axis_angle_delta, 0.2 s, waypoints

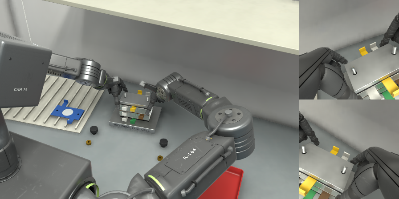R 630 -55 884, -6 37 -93, 99 17 0, 59, tips 13 -11 103, 13 86 105, 5 36 63, -8 34 55, -18 33 50. L 613 49 884, 6 -37 -93, -99 -16 0, 60, tips 12 10 103, 13 -89 104, 5 -37 63, -9 -34 55, -18 -33 50. Base. Camera -169 -349 1575, 74 27 -62, 38 -92 4

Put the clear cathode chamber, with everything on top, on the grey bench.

right position: -0.1 0.3 -1.1; rotation: -0.75 -0.09 0.65 0.5; gripper: 5.9; thumb: 0.0 0.0 0.0; index: 0.0 0.3 -0.1; middle: 0.0 0.0 0.0; ring: 0.0 0.0 -0.1; little: 0.0 0.0 -0.1
left position: 0.0 -0.3 -1.1; rotation: 0.91 0.29 -0.30 0.3; gripper: 6.0; thumb: 0.0 0.0 0.0; index: 0.1 0.0 0.0; middle: 0.0 0.0 0.1; ring: 0.0 0.0 -0.1; little: 0.1 -0.1 -0.1
base: 0.1 0.0 0.0
